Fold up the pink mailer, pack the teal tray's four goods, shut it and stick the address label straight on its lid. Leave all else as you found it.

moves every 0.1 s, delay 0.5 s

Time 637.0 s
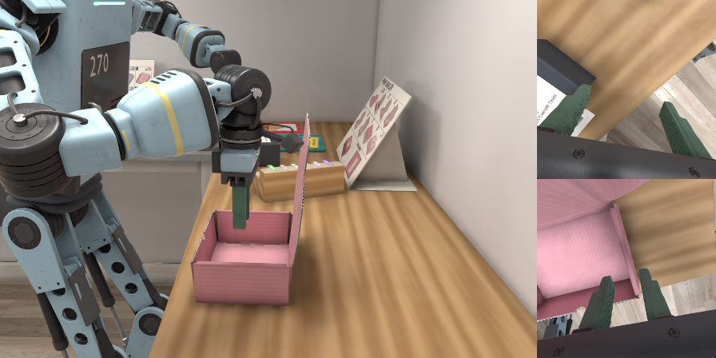C518 R489589458500600500489500401030e422550424 L475600649508600495414504449081e416515697

B498539492
B498538492
B498537492
B498535493
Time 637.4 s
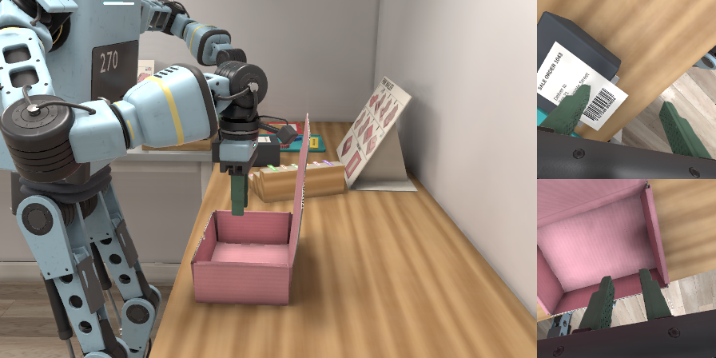C518 R488589472500600500486500401030e420550439 L479600663507600495413504451081e420515712

B498534494
B498532494
B498530494
B498528494
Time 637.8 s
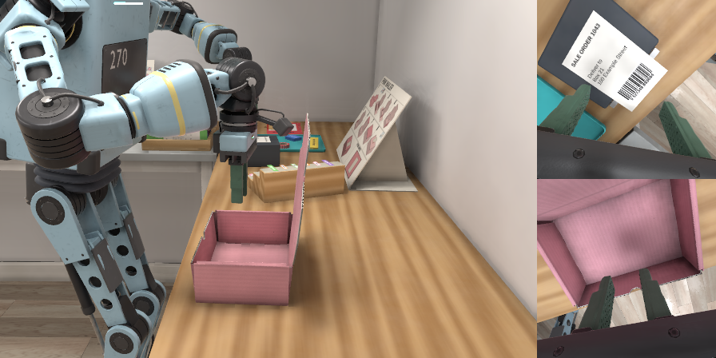C518 R487589487500600500484500401030e418550455 L482600678507600495412504453081e425515729

B498525495
B499521496
B499518496
B499515497
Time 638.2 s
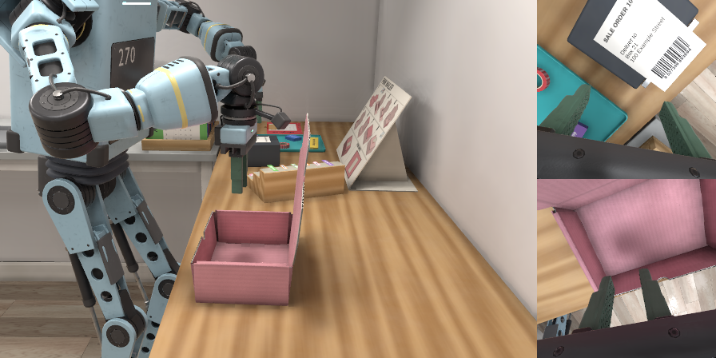C518 R487589500500600500482500402030e417550469 L486600691507600495411504455081e429515742

B499512498
B500508498
B500504499
hold
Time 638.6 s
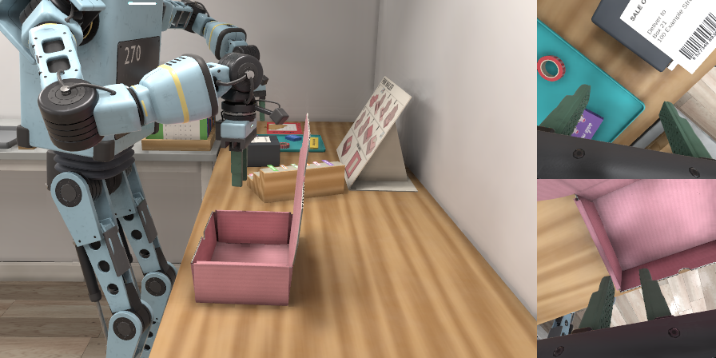C518 R486589508500600500481500402030e417550479 L488600699507600495410504456081e432515751

hold
hold
hold
hold
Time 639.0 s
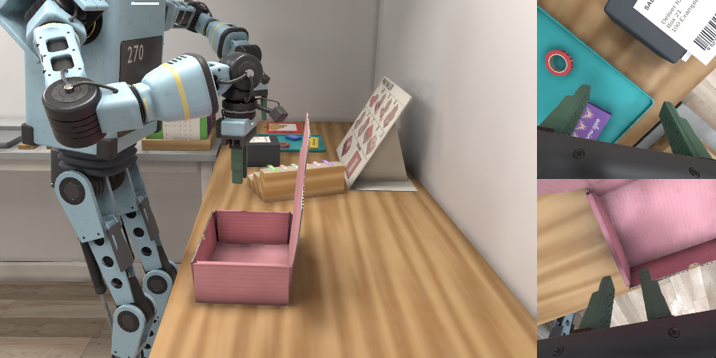C518 R486589511500600500480500402030e417550482 L489600702507600494410504456081e434515755

L499505525501506501500
L497511550502512502500
L495513560502513503500
L495513560503513503500
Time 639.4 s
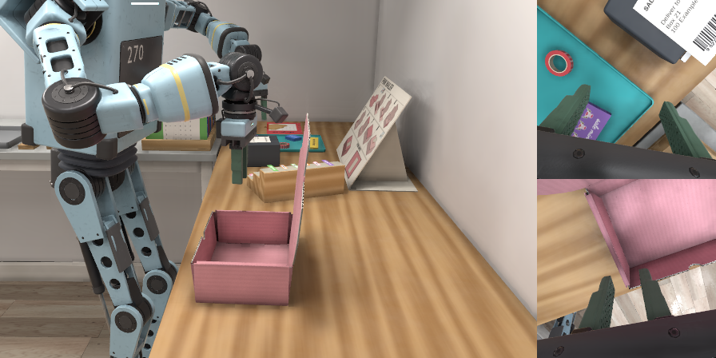C518 R486589511500600500480500402030e417550482 L489600702507600495410504456081e433515755

L496513559503514502500
L496512555503513502500
L498507534502508502500
hold
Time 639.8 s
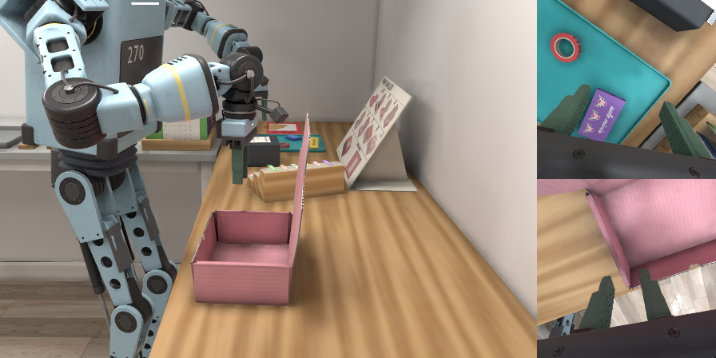C518 R486589511500600500480500402030e417550482 L488603719504600496405502469081e427513756

hold
hold
L500500500
L501503499
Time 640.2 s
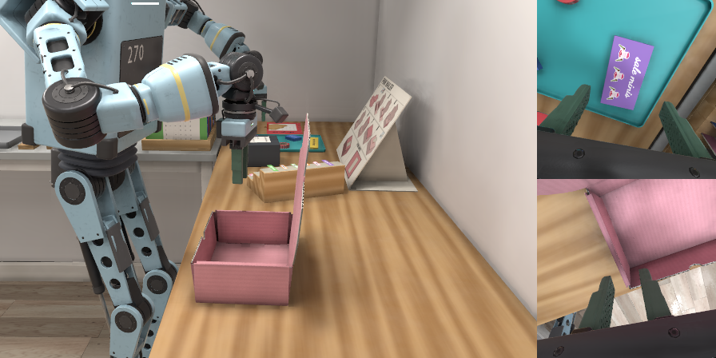C518 R486589511500600500480500402030e417550482 L487608741500600500401500486081e424511757

L503515494
L504528488
L504533488500501500500
L502530493
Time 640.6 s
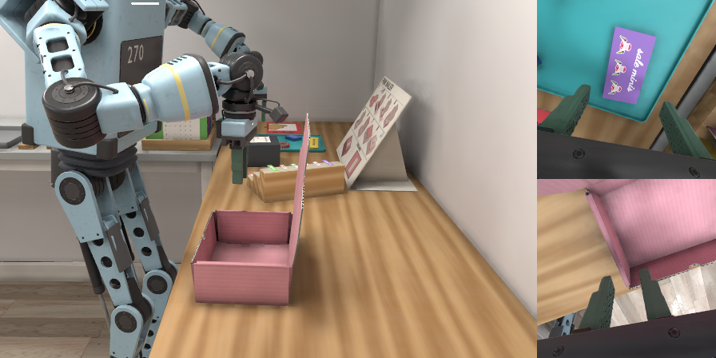C518 R486589511500600500480500402030e417550482 L487608741500600500401500486081e424511757

L500523497
L500516499
L500508500
hold
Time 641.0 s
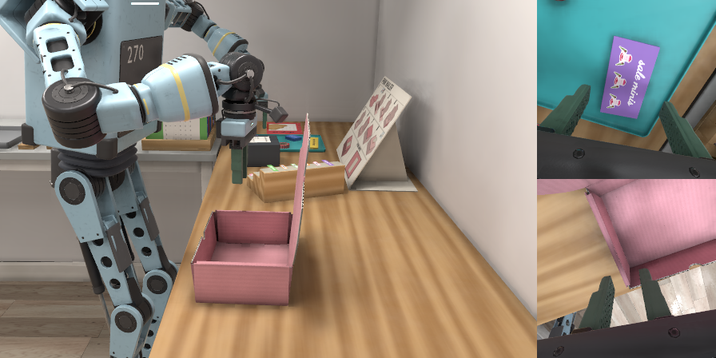C518 R486589511500600500480500402030e417550482 L488618737500600500401500487081e431515755

hold
hold
hold
L500500500500500500460
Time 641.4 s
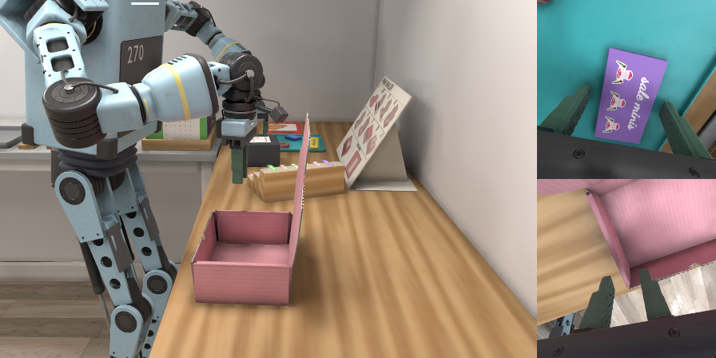C518 R486589511500600500480500402030e417550482 L489626736500600500401500487081e435518754

L500500500500500500460
L500500500500500500460
L500500500500500500460
L500500500500500500490
L500500500500500500490
L500500500500500500490
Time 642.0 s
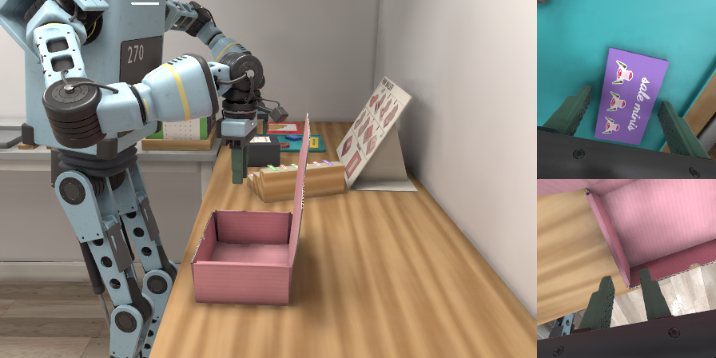C518 R486589511500600500480500402030e417550482 L488626736500600500401500487063e435518754

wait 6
L500486500
L500469500
L500452499
L500442495e473487505
L502443481e480494503
L503453465499501500500
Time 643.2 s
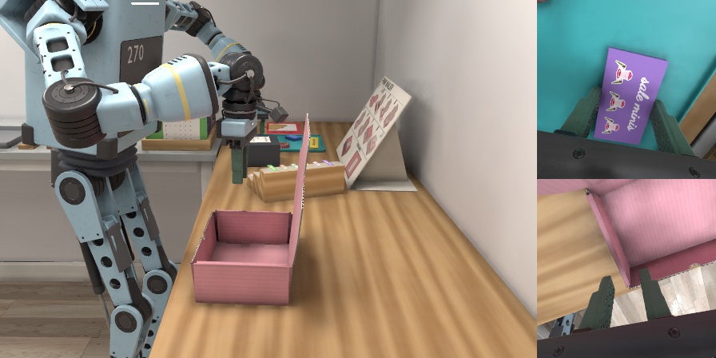C518 R486589511500600500480500402030e417550482 L488625736500600500401500487057e433517755

L504471450500502500500
L505488439500502501500
L506496434500502501500
L505498434500503500500
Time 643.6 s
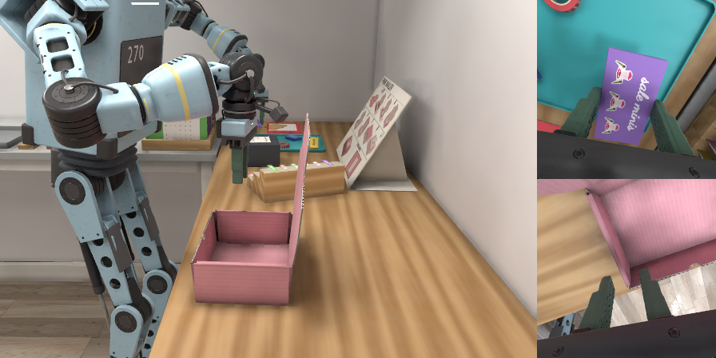C518 R486589511500600500480500402030e417550482 L488603735500600500401500486057e423512757

L504499435
L505499434500502500500
L505498434500503500500e554513472
L505498434e554511466
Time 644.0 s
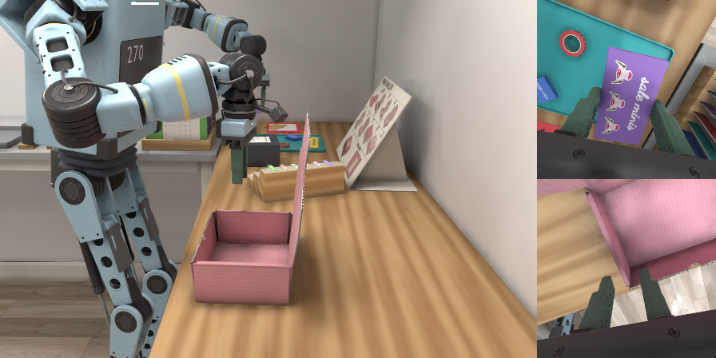C518 R486589511500600500480500402030e417550482 L490592712500600500401500489057e433514755

L505498434499502500500e552511461
L505499435499502500500e550512455
L505499435500502500500e546511450
L505498435500503500500e542510445
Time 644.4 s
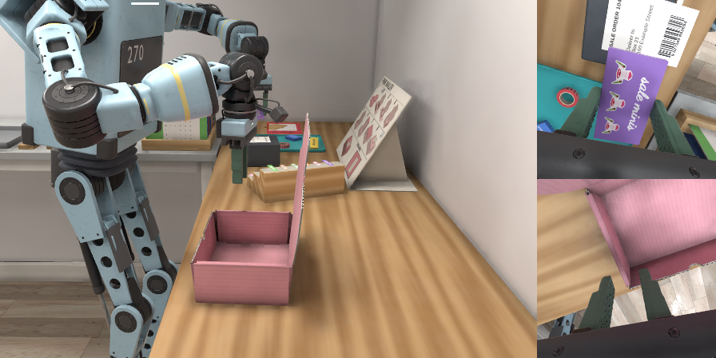C518 R486589511500600500480500402030e417550482 L491592683500600500400500493057e455520745

L505498434e536508442
L505499435499502500500
L506497434499503499500
L505498434
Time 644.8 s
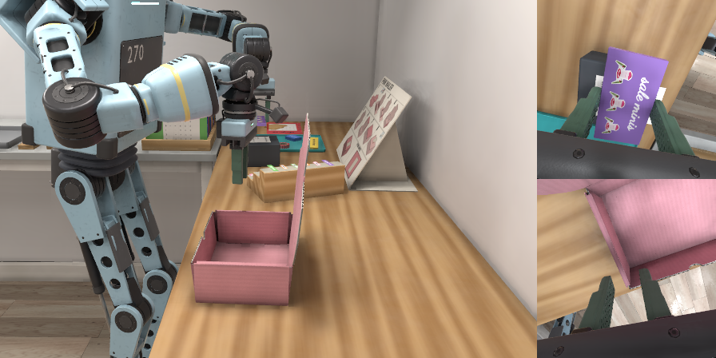C518 R486589511500600500480500402030e417550482 L493591654500600500400500495057e476525725

L505499435500502500500
L505499435500503500500e509500436
L505498435e504498435
L506498435499502499500e498498436
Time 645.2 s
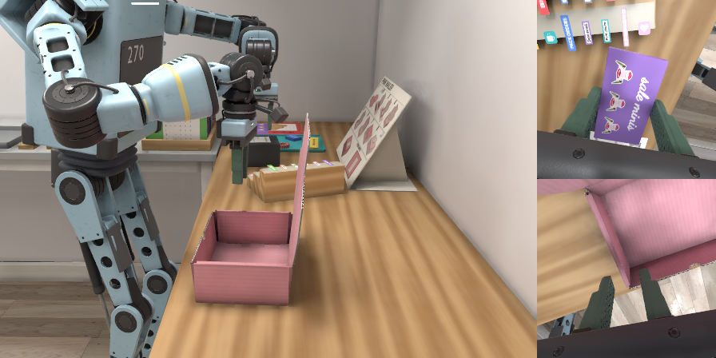C518 R486589511500600500480500402030e417550482 L495590625500600500400500499057e490528699

L506499434499502499500
L505498439499502499500
L503499463
L502500488
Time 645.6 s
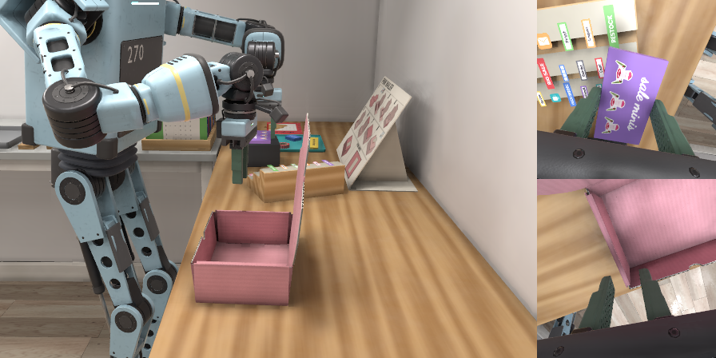C518 R486589511500600500480500402030e417550482 L496590597499600501400499503057e493529670

hold
L501500502
hold
hold
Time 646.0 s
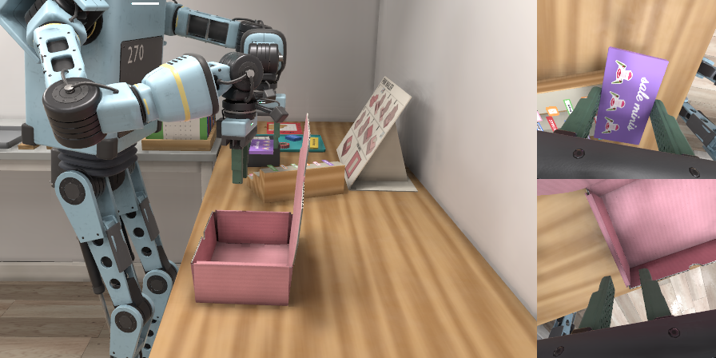C518 R486589511500600500480500402030e417550482 L497589570500600500400500505057e489529646

L500500499
L501500499
hold
hold
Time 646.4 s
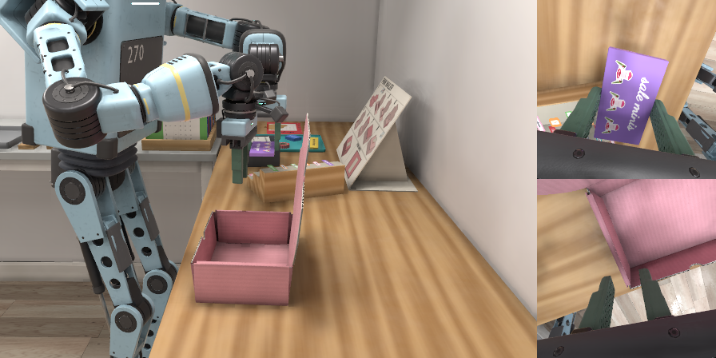C518 R486589511500600500480500402030e417550482 L497589569500600499400500505057e489529646

hold
B500499500
B501497500
B501493500
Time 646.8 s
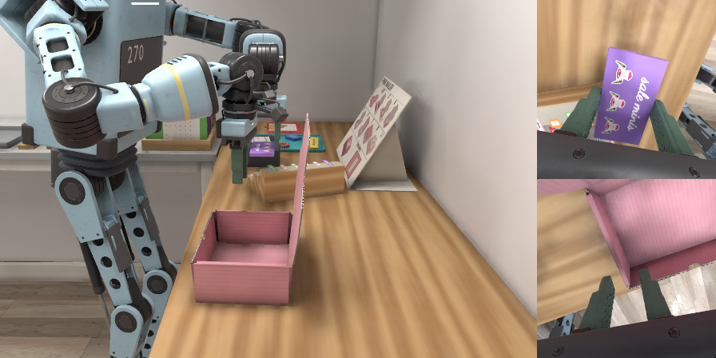C518 R486589511500600500480500402030e417550482 L498589569500600500400500505057e488529646

B501490500
B502486500
B503483500
B503480500
B504477500
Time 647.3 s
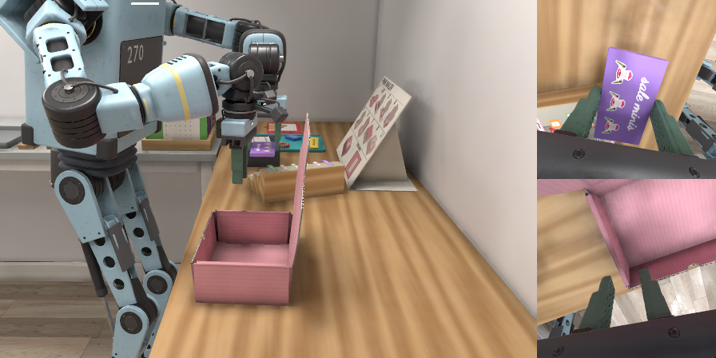C518 R486589510500600500480500402030e417550481 L498589568500600499400500505057e488529644

B504474500
B505472500
B505470500
B505468500
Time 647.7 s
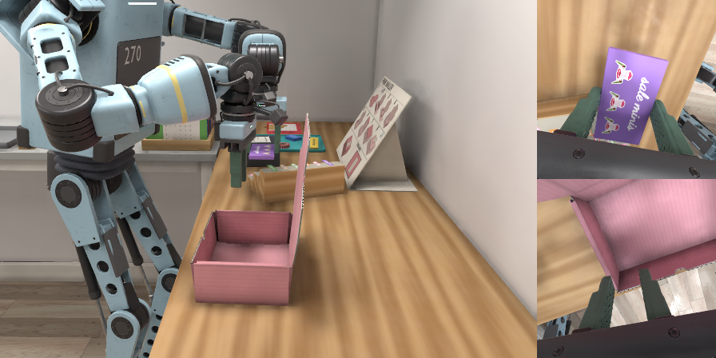C518 R486589503500600500480500402030e416550474 L497589560500600499400500505057e488529637

B505466500
B506464500
B506463499
B506462499
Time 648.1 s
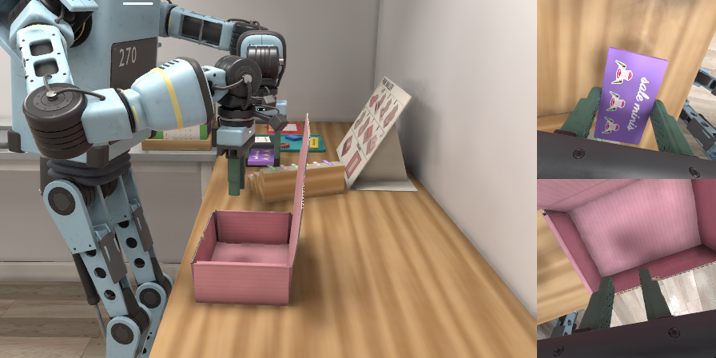C518 R486589490500600500480500402030e416550461 L497589548500600500400500505057e488529625

B506461500
B507461500
B507461500
B506462500
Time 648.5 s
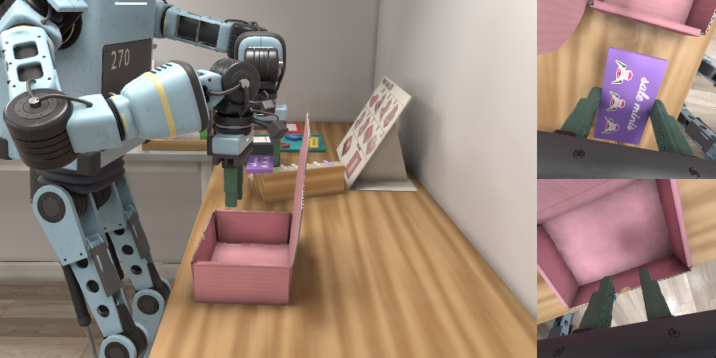C518 R485589475500600500480500402030e415550446 L496589532500600500400500505057e487529609

B506462500
B506463500
B506465500
B505466500
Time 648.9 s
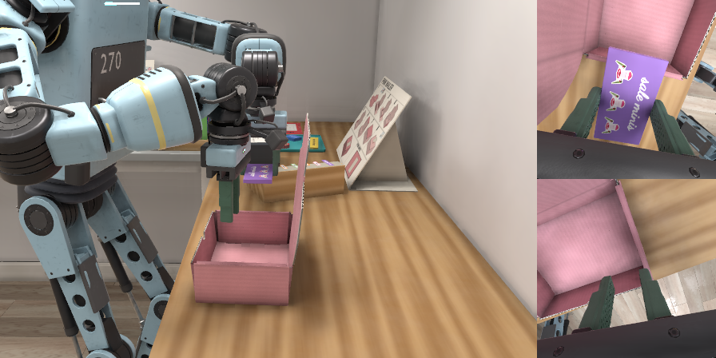C518 R484589457500600500480500402030e414550428 L496589515500600500400500505057e487529592

B505468500
B505470500
B505472500
B504475500
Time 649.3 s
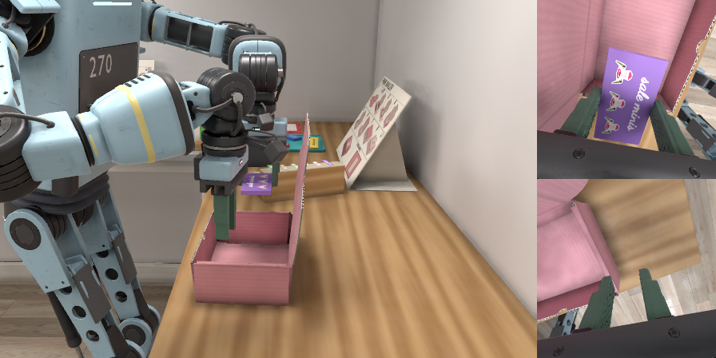C518 R483589441500600500480500402030e414550412 L495589498500600500400500505057e486529575

B503478500
B503480500
B503483500
B502487500
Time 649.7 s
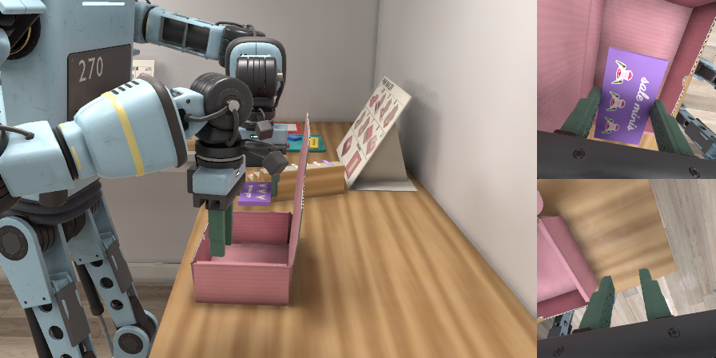C518 R483589427500600500480500402030e413550398 L494589485500600500400500505057e485529562

B502491500
B501494500
hold
hold
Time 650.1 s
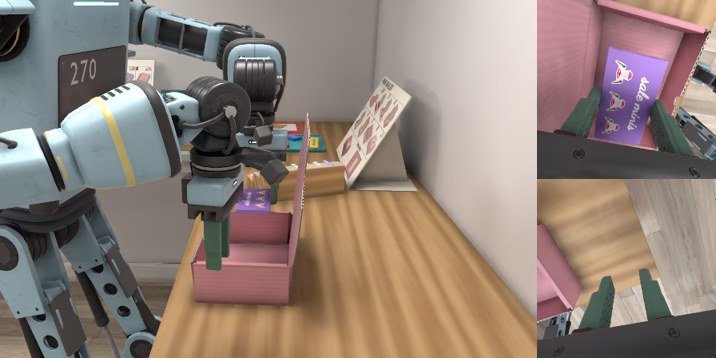C518 R483589418500600500480500402030e413550389 L494589476500600500400500505057e485529553

hold
hold
hold
hold
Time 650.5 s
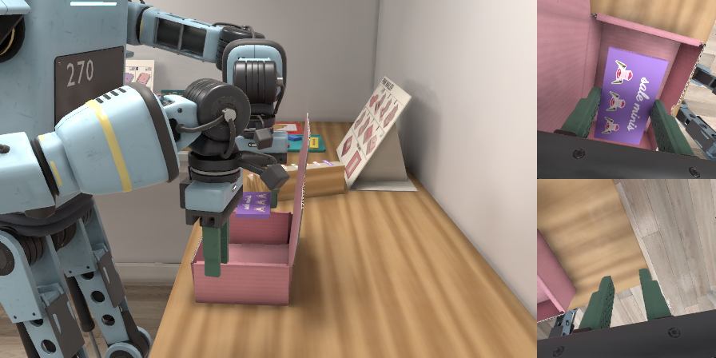C518 R483589415500600500480500402030e413550387 L494589473500600500400500505057e485529550

L499516501
L499531502500501500500
L498538501
L499537501
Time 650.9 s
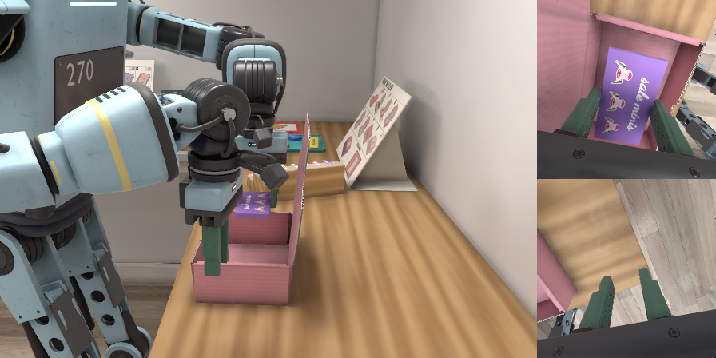C518 R483589416500600500480500402030e413550387 L494589473500600500400500505057e485529550

L499539501
L500540500
L500540500500500500500e490517492
L500537500e490514492
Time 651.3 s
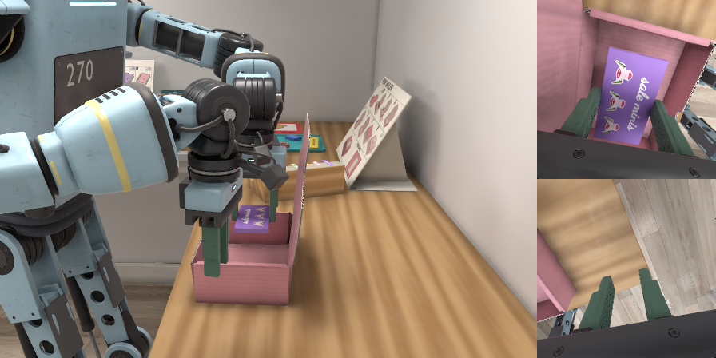C518 R483589416500600500480500402030e413550387 L494600474500600500400500506057e483535550

L500527500
L499516500
L500506500
L500502500
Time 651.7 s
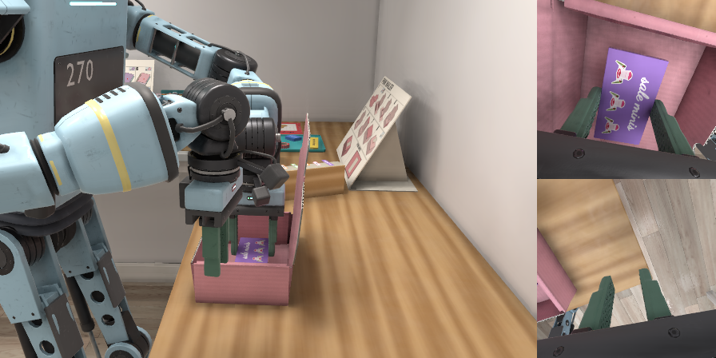C518 R483589416500600500480500402030e413550387 L493617474500600500400500506057e479543547

hold
hold
L500500500500500500514
L500496500501500500513
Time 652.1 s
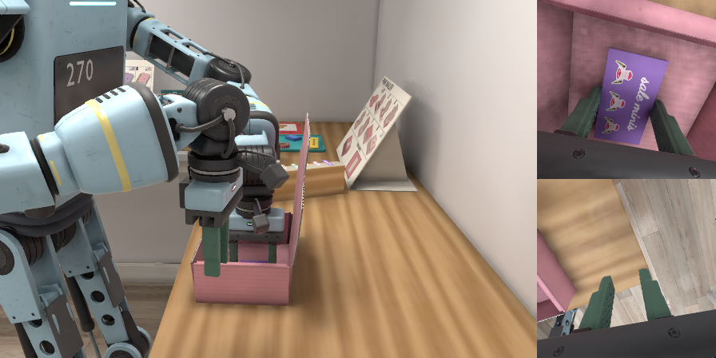C518 R482589415500600500480500402030e413550387 L493625474500600500400500506057e476547546

L500480500
L500464500
L501457503
L499457506
L499460516e516479523
L498464529e517480534
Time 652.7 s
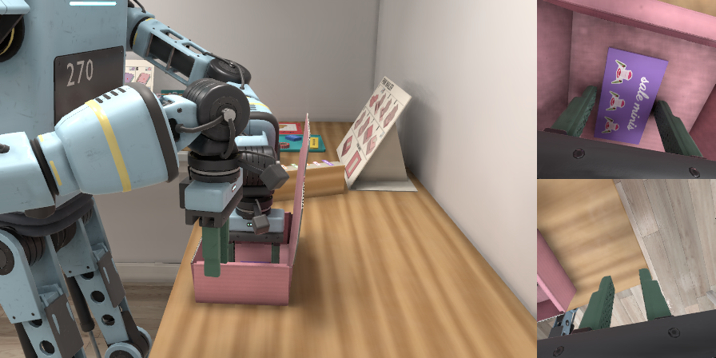C518 R482589416500600500480500402030e413550387 L493624474500600500400500506070e478545546

L497473543e515486546
L497480552500501500500e511490554
L496486556e507492557
L496487557e503492557
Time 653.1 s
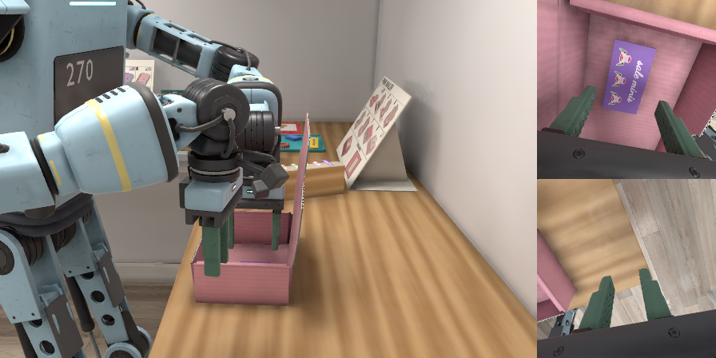C518 R483589415500600500480500402030e413550387 L493606476500600500400500506070e484536553

L495488557e499492556
L496489553e495492552
L497493533
L499498512
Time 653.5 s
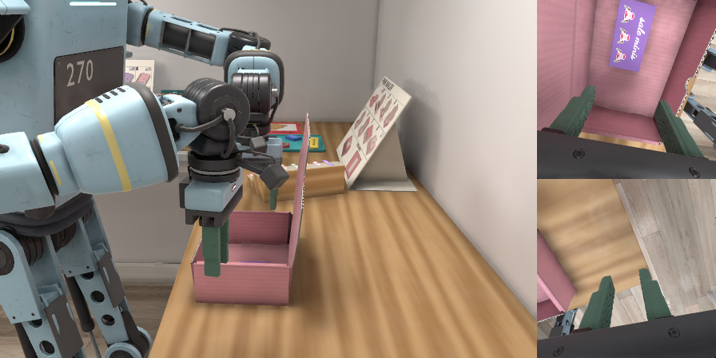C518 R483589416500600500480500402030e413550387 L492594495501600500400501507070e489531575

hold
hold
hold
hold
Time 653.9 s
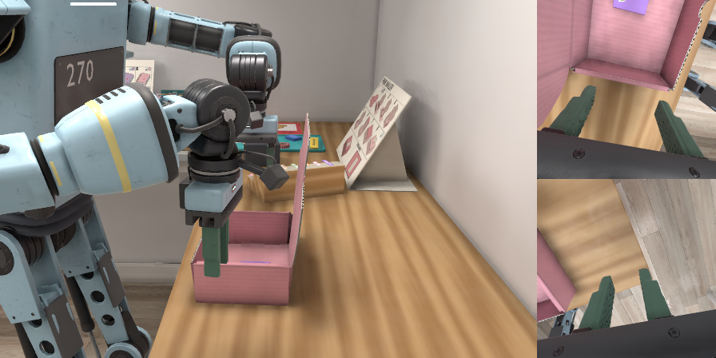C518 R483589416500600500480500402030e413550387 L491589518501600500400501507070e488528596

L500501501
L500501502
hold
hold
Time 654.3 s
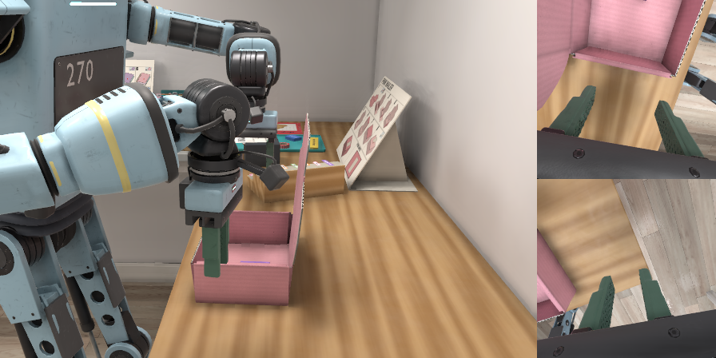C518 R483589415500600500480500402030e413550387 L491589519501600500400501507070e488528596

hold
B500501500
B500503500
B499506500
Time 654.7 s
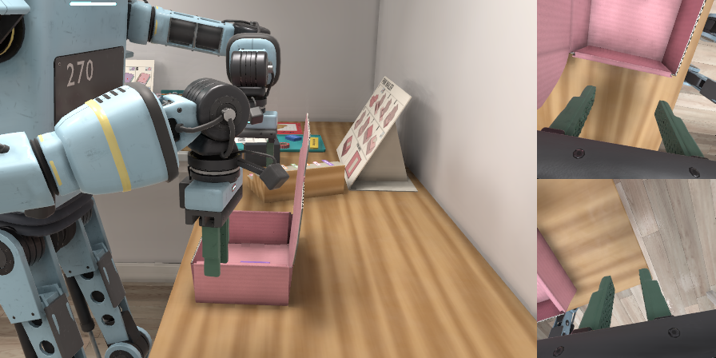C518 R483589415500600500480500402030e413550387 L491589519501600500400500507070e488528596

B498509500
B498513500
B497516499
B497519499
B497522500
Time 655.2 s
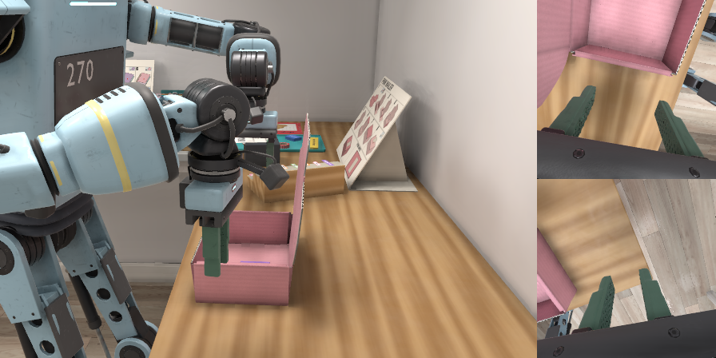C518 R483589416500600500480500402030e413550388 L491589520501600500400500507070e488528598

B496525500
B495528499
B495530499
B495531499
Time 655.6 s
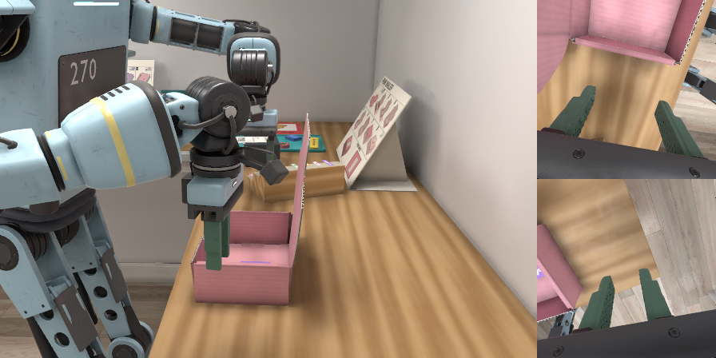C518 R483589422500600500480500402030e413550395 L491589526500600500400500507070e489528604

B495533499
B495535499
B494537499
B494538499
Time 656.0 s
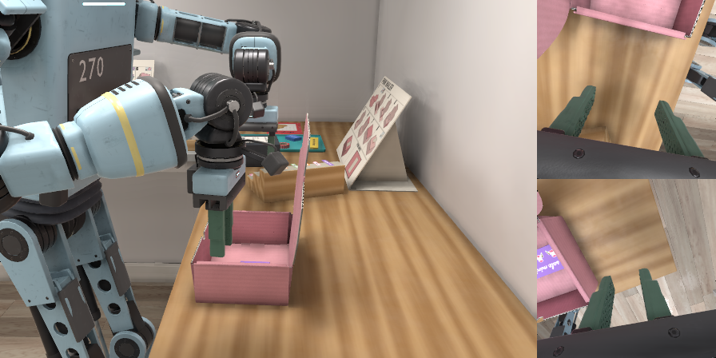C518 R483589434500600500480500402030e413550407 L492589537500600500400500507070e489528616

B494538500
B494538500
B493539499
B493539499
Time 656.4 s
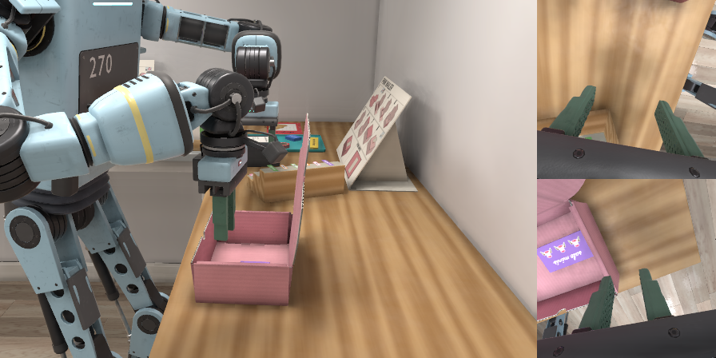C518 R483589448500600500479500402030e413550422 L493589552500600500400500508070e490528631

B494539499
B494538499
B494537499
B494535499
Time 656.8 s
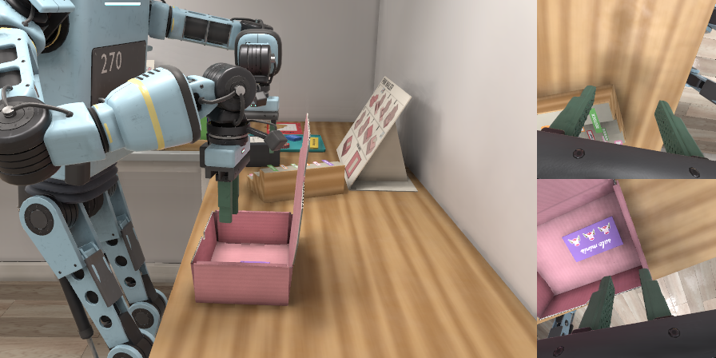C518 R484589465500600500479500402030e414550439 L493589569500600500400500508070e491528648

B495534499
B495533499
B495530499
B495528500
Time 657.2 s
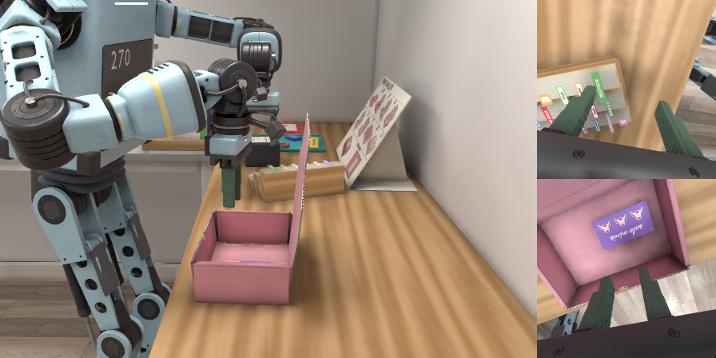C518 R484589482500600500479500402030e414550456 L494589586500600500400500508070e492528665

B496525500
B497523499
B497520499
B497517500
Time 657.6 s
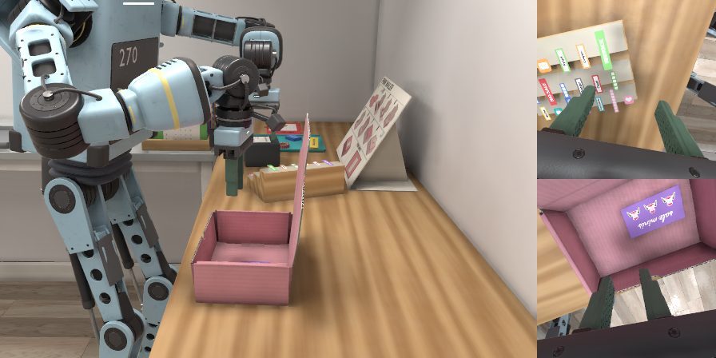C518 R485589497500600500479500402030e415550470 L495589600500600500400500509070e493528679

B498513500
B498510500
B499507500
B499504500
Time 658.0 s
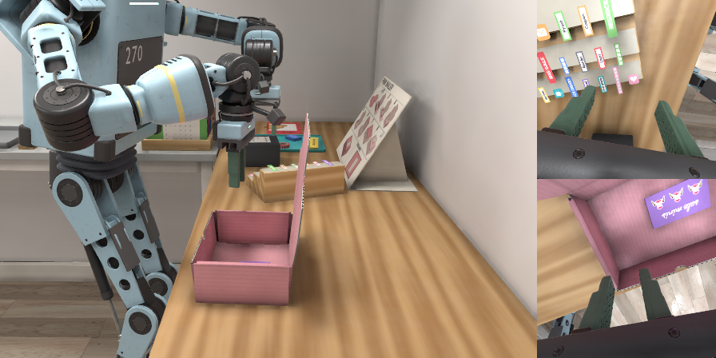C518 R485589507500600500479500402030e415550480 L495589611501600500400501509070e494528689

hold
hold
hold
hold
